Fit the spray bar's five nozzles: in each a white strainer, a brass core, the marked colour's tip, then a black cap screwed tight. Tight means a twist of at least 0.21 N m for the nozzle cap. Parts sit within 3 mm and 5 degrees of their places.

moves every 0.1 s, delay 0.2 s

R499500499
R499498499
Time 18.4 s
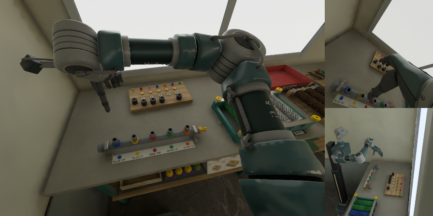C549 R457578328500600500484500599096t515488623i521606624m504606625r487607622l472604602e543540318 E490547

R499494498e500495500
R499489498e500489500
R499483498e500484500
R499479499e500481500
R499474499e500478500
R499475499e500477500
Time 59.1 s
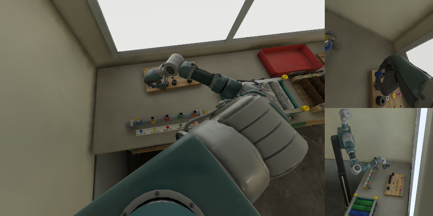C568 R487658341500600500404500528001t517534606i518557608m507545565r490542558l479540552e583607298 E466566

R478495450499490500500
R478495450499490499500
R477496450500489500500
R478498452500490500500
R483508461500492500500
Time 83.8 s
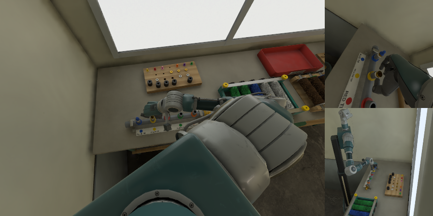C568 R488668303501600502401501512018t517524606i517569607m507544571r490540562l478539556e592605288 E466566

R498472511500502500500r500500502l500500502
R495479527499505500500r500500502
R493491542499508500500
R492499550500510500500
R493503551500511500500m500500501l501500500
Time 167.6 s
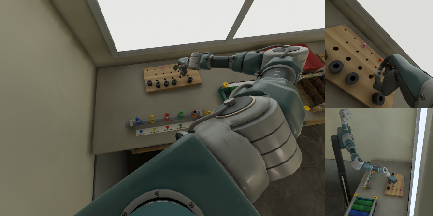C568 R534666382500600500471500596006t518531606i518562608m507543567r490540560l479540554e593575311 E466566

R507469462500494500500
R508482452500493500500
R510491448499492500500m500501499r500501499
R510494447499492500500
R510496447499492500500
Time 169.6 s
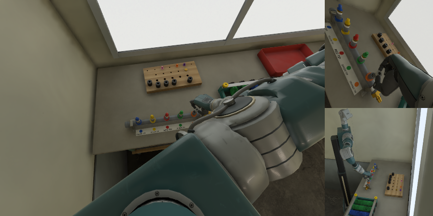C568 R548662311500600500437500578007t518532606i518562608m507544564r490542558l479541553e607543297 E466566

hold
R499502501501500500500
R499504501502500501500
R499504501502500501500
R500503500
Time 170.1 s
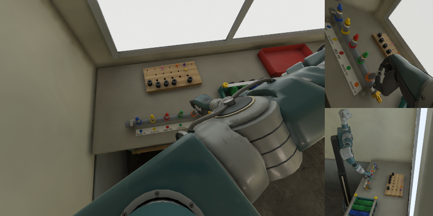C568 R548663312499600502437498578007t518532606i519562608m507544564r490542557l479541552e607545298 E466566

R499503499
R499505499
R499508499
R500510499
R499511499
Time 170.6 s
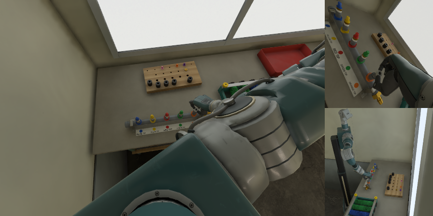C568 R548665312499600503437497578006t518532606i519561607m507544564r490542557l479541552e606547299 E466566

R499510499
R499508499t500503499i500498500
R500507498500500500500
hold
hold
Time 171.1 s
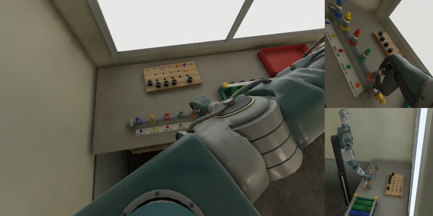C568 R548669313499600503437497578004t518533606i519558606m506546563r490542557l479541552e606550300 E466566

R499502498
R499496498
R499492498i500498500
R498488499i500497500m500500501
R498486499i500498500m500500502r500500501
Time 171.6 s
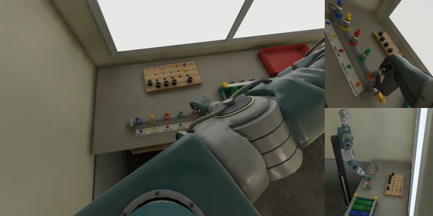C568 R548667312499600503437497578003t518533606i519559607m506545564r490542557l479541552e606548299 E466566

R499488499t499501499i500497499l500500501
R499493499m500499502r500500502
hold
hold
hold
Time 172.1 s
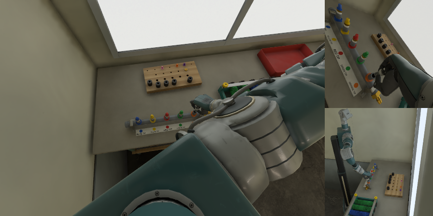C568 R548663312499600503437497578003t518533606i518559608m507544566r490542559l478541553e607544298 E466566

hold
hold
R499500500
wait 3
R499504500505500498500
R499509500511500496500
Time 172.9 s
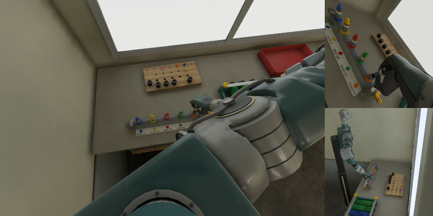C568 R548663312499600503437497578003t518533606i518559608m507544566r490542559l478541554e607545298 E466566

R499511500513500495500
R499510500512500495500
R499506500507500497500
hold
hold
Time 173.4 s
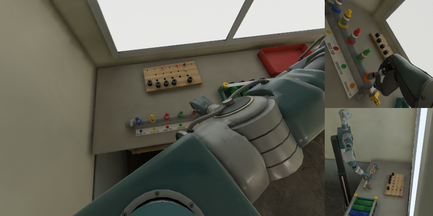C568 R548667313506598520437488577003t518533606i518559608m507544566r490542559l478541554e605554301 E466566

hold
R499500498
hold
R499503498
R499506499
R499508499
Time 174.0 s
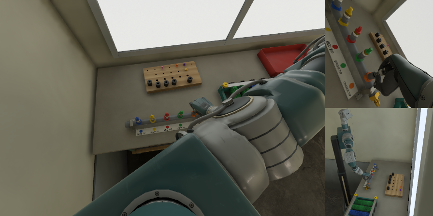C568 R548668313506598521437487576003t518533606i518559608m507544566r490542559l478541554e605555302 E466566

R499508499
R499505499
Rt501500501i501496498
Rt501501501i501496497r500500499
Ri501495497m500501499l501500499
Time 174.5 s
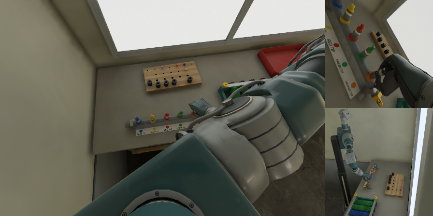C568 R548671313506598521437487576002t517534605i518559608m507544566r490542559l478541554e604558303 E466566

Ri501496498
Rt501500500i500499500m500499500l501500500
R499502500501501500500t500499500i500501500m500499501r500500501l500500501
Rt500498500i500502500
Rt500497501i500502500
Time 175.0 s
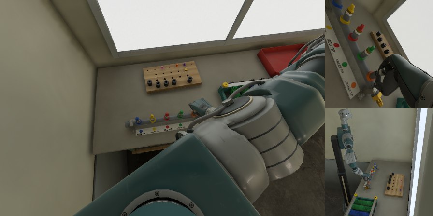C568 R548671313506598521437487577003t517534605i518559608m507544566r490542559l479541553e604558303 E466566

Rt500496501i499503500
Rt500493502i499507500m500500501r500500501l500500501
Rt500489502i499509500m500500504r500498503l500500502
R500500499t499487503i499507500m500500506r500499504
Rt500490502m500500506r500499504
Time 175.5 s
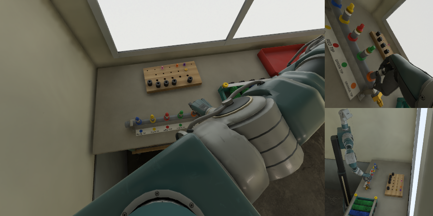C568 R548671313506598521437487577009t517530604i518565607m507544567r490542560l478541554e604558303 E466566

Rt500499500r500500502l500500502
Rt500504500m500500502r500500502
Rr500500502
hold
R499500499500501500500l501499501
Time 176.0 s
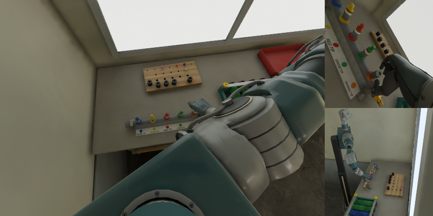C568 R548671313506598521437487577020t517522607i517570608m507543573r490541565l478541557e604558303 E466566

hold
R499500499500501500500
Rl500499501
hold
hold
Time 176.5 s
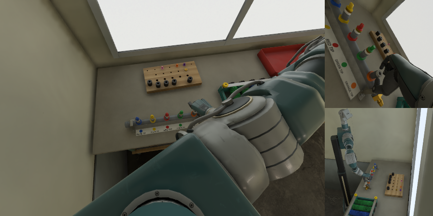C568 R548671313506598521439487578018t516524607i517570608m506543574r490540566l478539559e604559303 E466566

R499499499l501500501
R499497499
R499491500
R499484500500499499500
R499476500
R499471504500501500500
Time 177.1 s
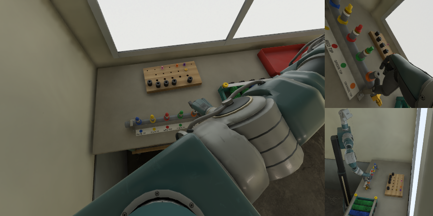C568 R548667313507598521438487577018t516524607i517570608m506543574r490541566l479539560e605555302 E466566

R498475519498507501500
R497484535497513501500
R496493545497515502500
R497500548497516502500
R497504548497517502500
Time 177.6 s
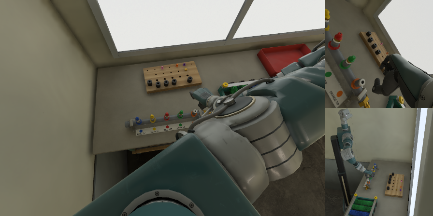C568 R548657326508598516451490586018t516524607i517570608m506543574r490541566l479539560e606546299 E466566

R497504547498517502500
R496503547498517502500
R497504547498517502500
R498504547498517502500
R498504547498517502500
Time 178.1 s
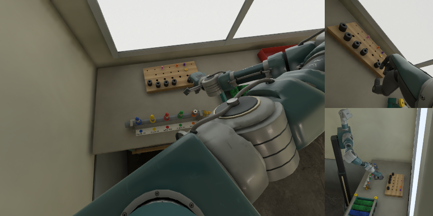C568 R547660354508599508483494598018t516524607i517570608m506543574r490541566l479539560e603554303 E466566

R497503547498517503500
R498504546498517503500e483519517
R498504546499517503500e480517519
R498504546499517503500e478518519
R498509545499517503500
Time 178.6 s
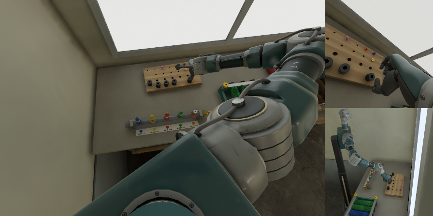C568 R546663377505600502511497599018t516524607i517570608m506543574r490541566l479539560e595565312 E466566

R499515542499516503500
R499523531500512502500
R499528518501507501500
R500525506501503500500
R500517501
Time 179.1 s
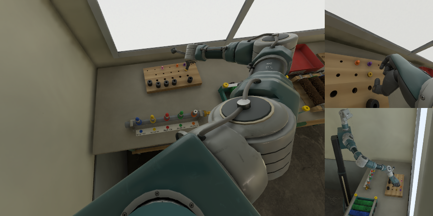C568 R545674397500600500535500594018t516524607i517570608m506543574r490541566l479539560e582577320 E466566

R500508499
R500503498
R500500498500500500500
hold
hold
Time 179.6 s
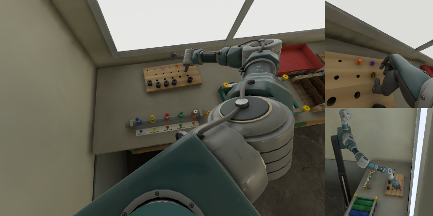C568 R545678397500600500536500593018t516524607i517570608m506543574r490541566l479539560e579580320 E466566

hold
hold
R500498498
hold
R500498498
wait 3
R499505500
R499510500
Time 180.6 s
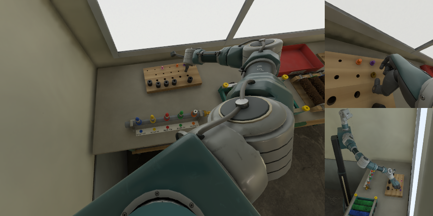C568 R545677397500600500536500593018t516524607i517570608m506543574r490541566l479539560e580580320 E466566

R498514500
R499515500
R499514499
R500510498
R500505498
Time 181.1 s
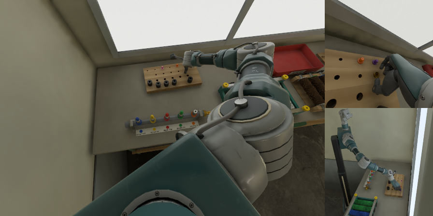C568 R544684398500600500536500593018t516524607i517570608m506543574r490541566l479539560e576584321 E466566

hold
hold
Rt501505500i501495501
hold
hold
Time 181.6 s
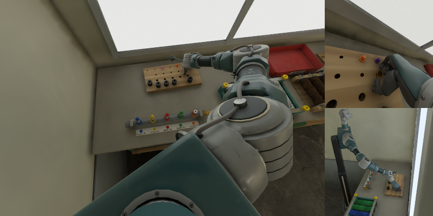C568 R545686398500600500536500593017t517524607i517569607m506543574r490541566l479539560e575585321 E466566

Ri499501500
Rt500501500
Rt500502500
R500500498t500502500i500501500
Rt500503500
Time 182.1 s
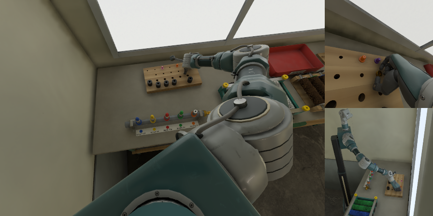C568 R545686398500600500536500593011t517530606i517568607m507543574r490541566l479539560e575585321 E466566

hold
Rt500499500i500499500
Rt500501499i500497499m500500498r500500498l500500498
Ri500496499m500500497r500500497
R500496498m500500497l500500497
R500488498t500502499i500498500m500500497r500500497
R499477499m500500497r500500497l501500498
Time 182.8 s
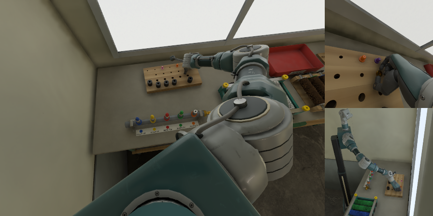C568 R545686398500600500536500593008t517531606i518565606m507543571r490541564l479539558e575585321 E466566

R499468498m500500497r500500497l501501498
R500461493500498500500t500501500i500499500m500500497r500501497l500501498e518475498
R500457484500495500500t500502501i500497501m500500506r500500505l500499504
R501461472500491500500i500497501
R502473458500486500500t500503501i500496501
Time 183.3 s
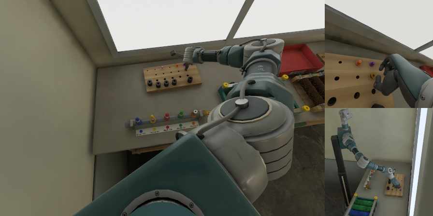C568 R545669395500600500533500595005t517533605i518563607m507543568r490541561l479540555e585574319 E466566

R502485457500486500500i500496501
R500495475499492500500i500495500
R499500493t500502500i500495500
Ri501495499
R499500500500500500500t500502500i500495500
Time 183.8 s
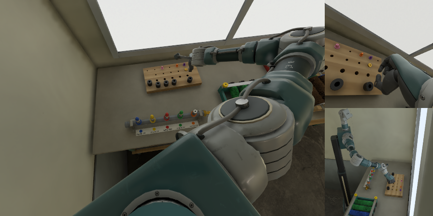C568 R545661381500600500516500599000t517537606i518557608m507543574r490540566l479539560e594565313 E466566

R500499498t500502500i500496500
Rt500503500i500497500
Rt500504500
Rt500504500
R499498500t500501500i500500499
